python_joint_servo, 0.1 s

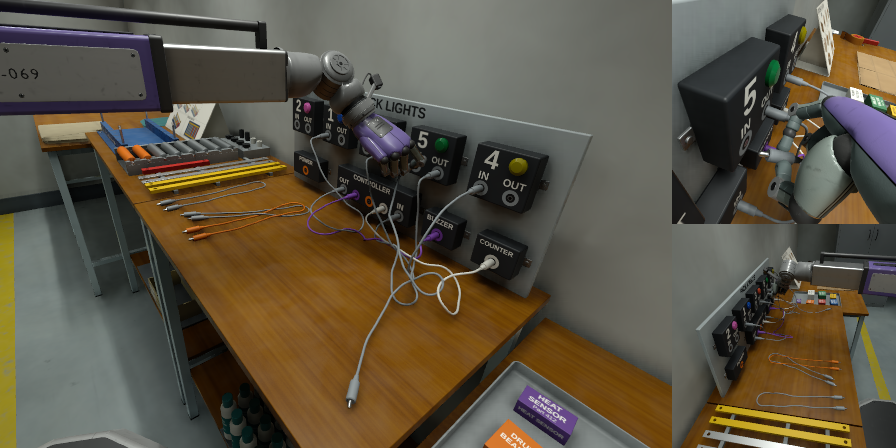R joints 11 90 156 -37 -63 100, 772 -243 172, 45 -2 -89, -5 -100 0, 0, tips 17 37 104, 25 57 103, 7 32 69, -8 29 62, -17 31 55. Torso joints 693. Base. Camera 232 -633 390, 61 65 -46, 75 -66 6
arm.servo_j([0.201, 1.573, 0.156, -0.649, -1.108, 1.737])
arm.gripper.move(0.000)
arm.move_thumb(0.017, 0.037, 0.104)
arm.move_index(0.025, 0.057, 0.103)
arm.move_middle(0.007, 0.032, 0.069)
arm.move_ring(-0.008, 0.029, 0.062)
arm.move_little(-0.017, 0.031, 0.055)
torso.move(0.693)
base.move(0.000, 0.000, 0.000)

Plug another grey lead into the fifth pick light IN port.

arm.servo_j([0.196, 1.572, 0.169, -0.656, -1.118, 1.751])
arm.move_thumb(0.020, 0.051, 0.094)
arm.move_index(0.021, 0.046, 0.096)
arm.move_middle(0.007, 0.033, 0.070)
arm.move_little(-0.016, 0.031, 0.057)
